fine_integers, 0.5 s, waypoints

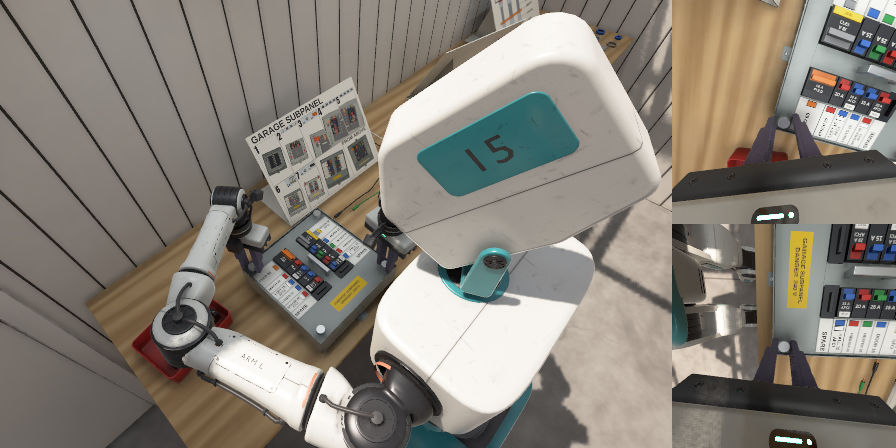R 290 -120 87, 0 0 -100, 100 -10 0, 21. L 543 126 87, 0 1 -100, -90 -43 0, 32. Base. Camera 18 335 946, 42 -43 -80, -72 -69 -1
28971,-12012,8747,23261,21110,-44,2080,54329,12558,8746,-26561,16670,90,3206,0,0,0

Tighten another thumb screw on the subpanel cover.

28974,-12012,8747,24554,19590,-44,1454,54354,12560,8764,-25420,18351,81,1606,0,-1,1
